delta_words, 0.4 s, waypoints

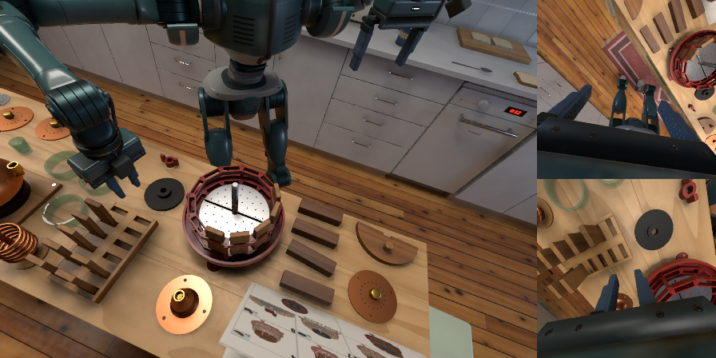R -253 468 306, -1 100 0, 56 0 83, 27. L 263 247 516, 0 100 0, -94 0 -33, 110. Base. Camera 653, 9 80 60, 99 -11 0

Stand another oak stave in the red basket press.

R left 93 down 36 near 8 ccw 12 L right 0
